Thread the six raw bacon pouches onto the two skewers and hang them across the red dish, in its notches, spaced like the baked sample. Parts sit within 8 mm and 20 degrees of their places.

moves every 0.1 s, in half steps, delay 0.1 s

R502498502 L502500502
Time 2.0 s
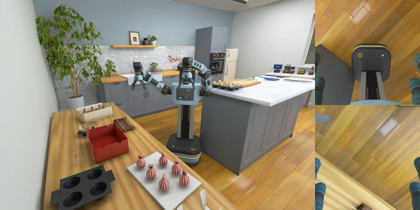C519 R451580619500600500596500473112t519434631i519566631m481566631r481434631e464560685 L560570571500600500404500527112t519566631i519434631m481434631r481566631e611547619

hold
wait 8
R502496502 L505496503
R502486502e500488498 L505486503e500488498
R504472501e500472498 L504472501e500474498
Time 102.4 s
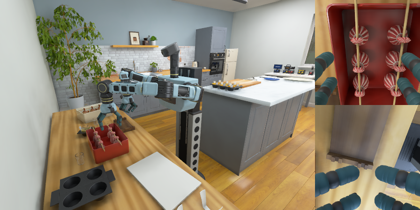C519 R443603513502600498570500571015t519484609i519516609m481516609r481484609e429540589 L431593442499600500415500447083t519550631i519451631m481451631r481549631e508543439

L518474416
L515480435
L509486460
hold
hold
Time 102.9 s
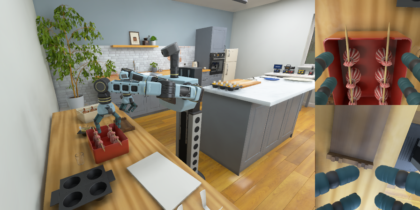C519 R443603513502600498570500571015t519484609i519516609m481516609r481484609e429540589 L434588427500600501415500447083t519550631i519450631m481450631r481550631e510543437

hold
hold
hold
L504500501
hold
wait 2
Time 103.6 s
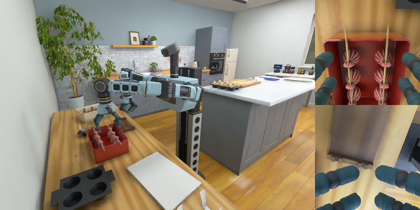C519 R443603513502600498570500571015t519484609i519516609m481516609r481484609e429540589 L434588427500600500415500447083t519550631i519450631m481450631r481550631e510543437

hold
hold
hold
hold
hold
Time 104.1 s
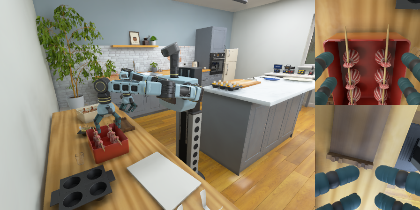C519 R443603513502600498570500571015t519484609i519516609m481516609r481484609e429540589 L434588427500600500415500447083t519550631i519450631m481450631r481550631e510543437

hold
hold
hold
hold
hold
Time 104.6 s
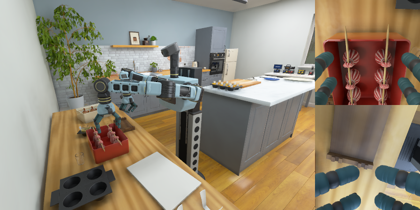C519 R443603513502600498570500571015t519484609i519516609m481516609r481484609e429540589 L434588427500600500415500447083t519550631i519450631m481450631r481550631e510543437

done
